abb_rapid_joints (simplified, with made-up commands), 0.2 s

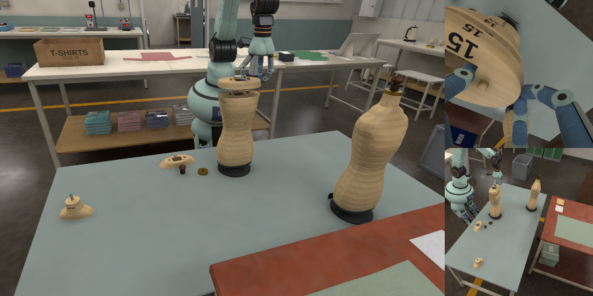R joints 2 6 105 2 61 -96, 422 -5 373, 1 3 -100, -6 100 3, 39, tips 0 -63 146, 7 6 144, -8 7 144. Torso joints 275. Base. Camera 1310 -446 635, -82 29 -49, 31 95 3
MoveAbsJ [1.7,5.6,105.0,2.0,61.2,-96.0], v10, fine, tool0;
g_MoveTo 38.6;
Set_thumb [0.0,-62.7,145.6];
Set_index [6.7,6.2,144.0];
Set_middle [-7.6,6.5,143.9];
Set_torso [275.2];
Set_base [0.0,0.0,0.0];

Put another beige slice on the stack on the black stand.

MoveAbsJ [1.5,6.0,105.5,1.8,60.3,-95.8], v40, fine, tool0;
g_MoveTo 24.0;
Set_thumb [0.0,-32.6,143.6];
Set_index [0.5,-12.7,134.9];
Set_middle [-2.2,-12.1,135.7];
Set_base [0.2,-0.1,0.0];
